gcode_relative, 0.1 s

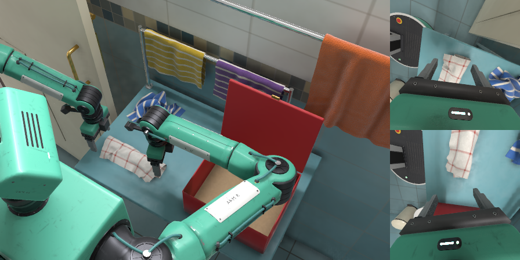R 459 10 129, 0 0 -100, 94 35 0, 89. L 446 265 75, -1 1 -100, 98 20 -1, 85. Base. Camera -87 -480 1328, 48 31 -82, 53 -85 -1

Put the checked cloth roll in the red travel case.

T1 G91 G1 X0.1 Y6.2 Z-9.8 A-0.2 B0.1 C-3.2 S94.1
T2 G91 G1 X1.2 Y-2.5 Z-2.1 A0.0 B0.1 C-1.3 S91.9
